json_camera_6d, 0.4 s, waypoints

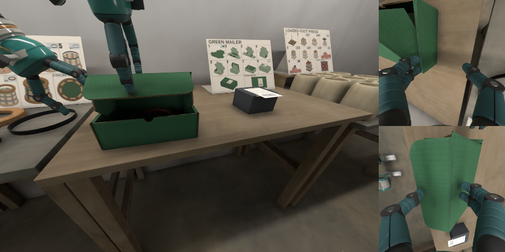R -119 -103 258, -4 72 69, -24 -68 69, 69, tips 0 -44 145, 12 42 147, -12 42 147. L -303 -69 341, 44 71 55, -87 49 7, 80, tips 0 49 146, 12 -48 147, -12 -48 147. Base. Head -15 31. Camera 993, 0 -86 -52
{"right": {"position": [-0.119, -0.103, 0.258], "rotation": [-0.969, 0.137, -0.204, -0.242, -0.681, 0.691], "gripper": 0.069, "thumb": [0.000, -0.044, 0.145], "index": [0.012, 0.042, 0.147], "middle": [-0.012, 0.042, 0.147]}, "left": {"position": [-0.303, -0.069, 0.341], "rotation": [0.222, 0.505, -0.834, -0.868, 0.493, 0.067], "gripper": 0.080, "thumb": [0.000, 0.049, 0.146], "index": [0.012, -0.048, 0.147], "middle": [-0.012, -0.048, 0.147]}, "base": [0.000, 0.000, 0.000], "head": [-0.263, 0.542]}

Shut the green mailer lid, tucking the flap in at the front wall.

{"right": {"position": [-0.119, -0.102, 0.258], "rotation": [-0.969, 0.138, -0.204, -0.243, -0.681, 0.691], "gripper": 0.069, "thumb": [0.000, -0.044, 0.145], "index": [0.012, 0.043, 0.147], "middle": [-0.012, 0.043, 0.147]}, "left": {"position": [-0.287, -0.049, 0.360], "rotation": [0.225, 0.506, -0.833, -0.868, 0.492, 0.065], "gripper": 0.081, "thumb": [0.000, 0.049, 0.146], "index": [0.012, -0.048, 0.147], "middle": [-0.012, -0.048, 0.147]}, "base": [0.000, 0.000, 0.000], "head": [-0.261, 0.542]}
